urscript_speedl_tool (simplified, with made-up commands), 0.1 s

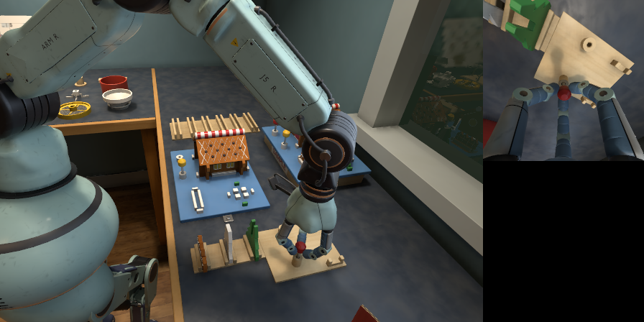R 145 472 367, 0 100 0, 96 0 27, 16, tips 0 -16 146, 16 9 146, -13 7 146. Base. Camera 532, 3 58 81, 100 -5 0

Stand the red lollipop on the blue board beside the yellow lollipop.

speedl(in_tool([0.000, -0.001, -0.068, 0.00, 0.00, 0.00]), a=5)
rq_move(253)
set_thumb([0.000, 0.000, 0.000])
set_index([0.000, 0.000, 0.000])
set_middle([0.000, 0.000, 0.000])
set_base([0.000, 0.000, 0.00])
